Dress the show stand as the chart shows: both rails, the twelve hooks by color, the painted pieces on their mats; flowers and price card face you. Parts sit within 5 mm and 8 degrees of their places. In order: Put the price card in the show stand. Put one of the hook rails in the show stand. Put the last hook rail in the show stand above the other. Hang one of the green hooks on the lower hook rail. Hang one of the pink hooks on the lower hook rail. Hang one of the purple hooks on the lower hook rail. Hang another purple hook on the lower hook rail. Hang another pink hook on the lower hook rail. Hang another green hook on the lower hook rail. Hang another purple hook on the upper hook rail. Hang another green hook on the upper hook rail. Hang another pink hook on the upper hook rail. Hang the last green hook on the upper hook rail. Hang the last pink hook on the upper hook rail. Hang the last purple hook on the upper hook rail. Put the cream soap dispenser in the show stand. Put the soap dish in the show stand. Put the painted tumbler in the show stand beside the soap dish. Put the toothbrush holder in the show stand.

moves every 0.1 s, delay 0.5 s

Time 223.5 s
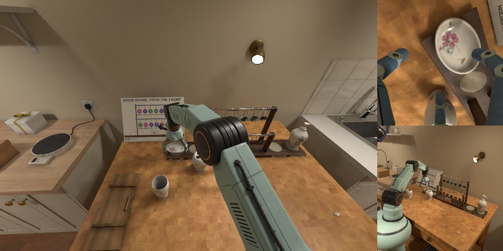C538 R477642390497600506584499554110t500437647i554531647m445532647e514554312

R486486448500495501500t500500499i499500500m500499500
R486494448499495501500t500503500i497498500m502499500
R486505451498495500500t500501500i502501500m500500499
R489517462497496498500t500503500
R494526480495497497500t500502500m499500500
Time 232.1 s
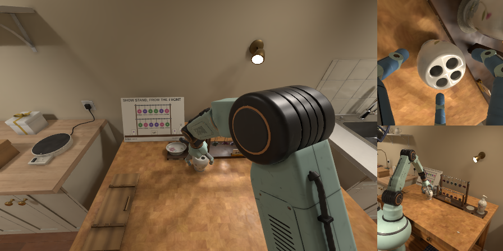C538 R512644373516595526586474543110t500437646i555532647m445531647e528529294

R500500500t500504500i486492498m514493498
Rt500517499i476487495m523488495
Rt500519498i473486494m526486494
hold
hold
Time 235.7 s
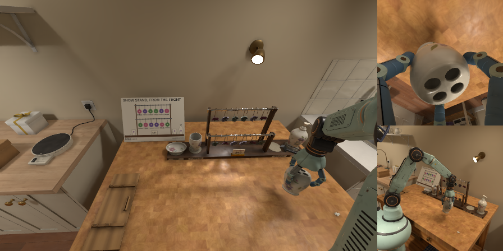C538 R615632339503600495593499537084t500447647i543524646m458523646e572523282

R511504551507492497500
R509504551508493497500
R508504551508494496500
R507505552509495496500
R505505551509495496500
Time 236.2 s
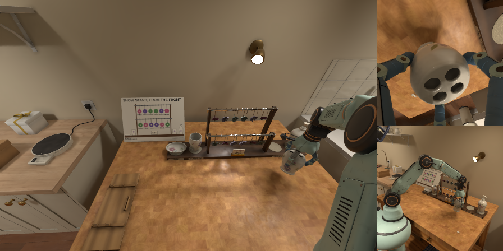C538 R627634365502600506584495553084t500447647i543524646m458523646e581536296

R503505545508496496500i473489494m527488494
R501505538507498496500
R500502522505499497500
R499499507
hold
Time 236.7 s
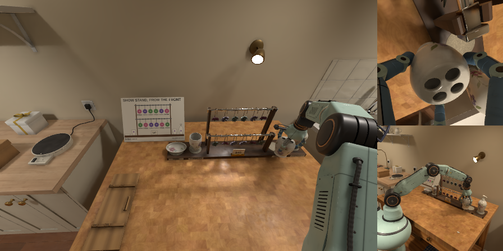C538 R633637393506598520577483562084t500447647i543524646m458523646e586553309

hold
R504504502
R507508503500499500500
R506509502
R502508501t500512499i480491496m521491496
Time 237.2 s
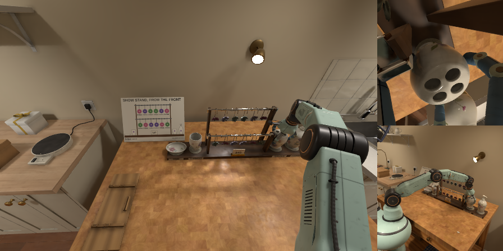C538 R634639409510595529573473563084t500447646i543524646m457523646e587564316

R500505500t500504500i493497500m507497500
Rt500499500i501501500m499500500
R500501499t500497500i502501500m497501500
Rt500495500i504502500m496502500
Rt500491500i508505500m490506500
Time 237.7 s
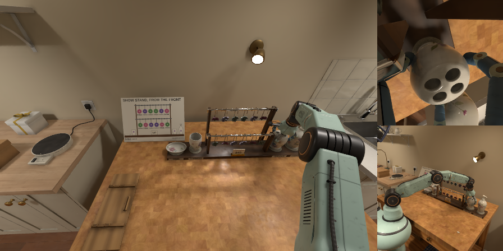C538 R636642410510595529572473564084t500447646i543524646m457523646e588568317

R500500500t500495500i508505500m492506500
Ri505503500m495504500
R499498500t500501500i501501500m499501500
R498488497500500499500
R497477492
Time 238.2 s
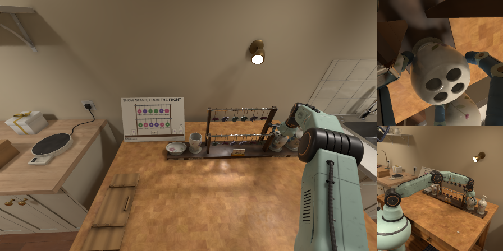C538 R636643410510595529572473564091t500444647i546526646m455525647e588568317

R497469484499500500500
R497465476498500501500
R498462470498500501500
R499462466
R501463465499499501500
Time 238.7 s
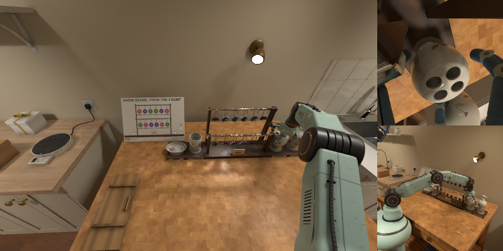C538 R636641409510595529572472564105t500440647i553530647m447530647e588566316

R503461465
R503461466500499500500
R502462466
R501467470500500499500
R501475477501501499500
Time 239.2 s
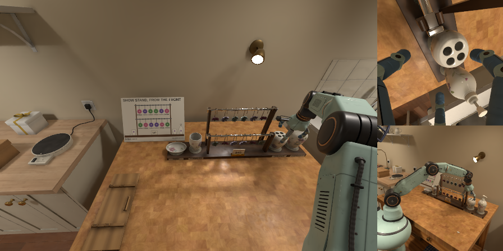C538 R634623396510596528572474564105t500440647i553530647m447530647e584547306

R500486487
R500496497
hold
hold
hold
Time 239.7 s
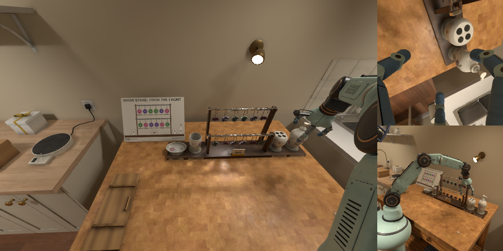C538 R635602378510595529571473565105t500440647i553530647m447530647e580530290

hold
hold
hold
hold
hold
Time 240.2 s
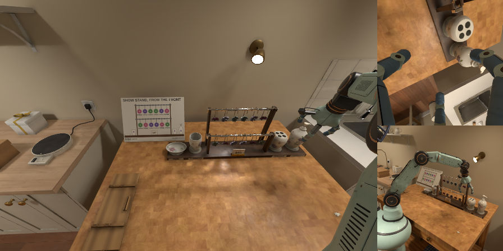C538 R636599374511595529571472564105t500440647i553530647m447530647e578527287

hold
hold
hold
hold
hold
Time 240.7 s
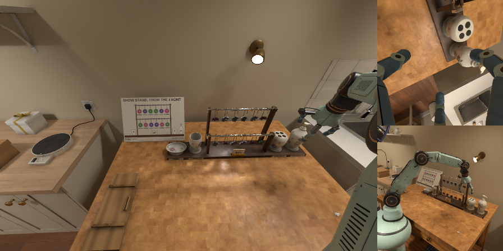C538 R636599374511595529571472564105t500440647i553530647m447530647e578527287

hold
